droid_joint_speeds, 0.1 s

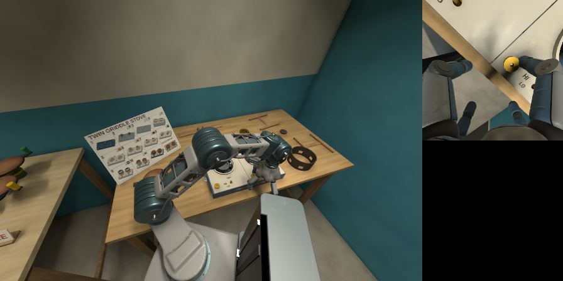R joints 35 112 43 73 0 64 3, -203 -359 71, 0 0 -100, -86 -51 0, 110, tips 0 -65 157, 76 0 156, 0 64 158, -65 0 157. Torso joints 595. Base. Head -77 42. Camera -42 80 724, 17 -72 -67, -97 -22 0

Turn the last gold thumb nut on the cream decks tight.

[0.13, 0.04, -0.05, -0.05, 0.00, 0.09, -0.17, 0.31, 0.000, 0.000, 0.000, -0.032, 0.000, 0.000, 0.000, 0.000, 0.000, 0.000, 0.000, 0.000, 0.000, -0.001, 0.000, -0.01, 0.00, 0.00]
